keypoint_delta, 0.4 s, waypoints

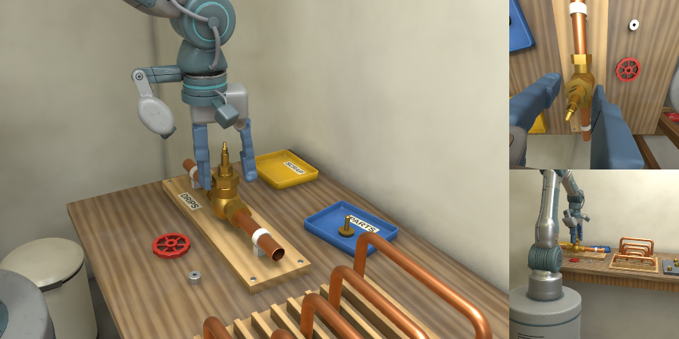R -69 368 680, 1 100 0, -98 1 -21, 53. Camera 458, 0 46 89, 100 0 0

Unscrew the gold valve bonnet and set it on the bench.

R510500523479501433520499568
